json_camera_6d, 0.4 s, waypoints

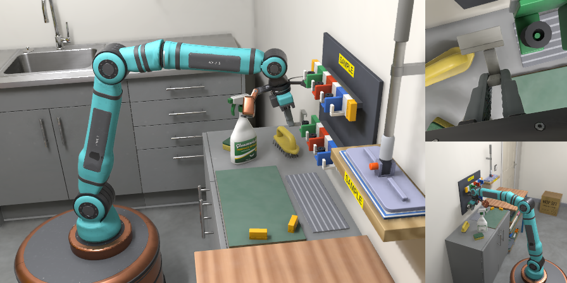R 271 -70 1710, 30 84 45, 8 45 -89, 13. Base. Camera 1730, -5 -89 -46
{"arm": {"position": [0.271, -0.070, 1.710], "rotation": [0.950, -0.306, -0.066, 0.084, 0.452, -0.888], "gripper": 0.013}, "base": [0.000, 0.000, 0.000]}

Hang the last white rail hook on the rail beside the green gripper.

{"arm": {"position": [0.297, -0.071, 1.708], "rotation": [0.948, -0.312, -0.068, 0.085, 0.453, -0.888], "gripper": 0.000}, "base": [0.000, 0.000, 0.000]}
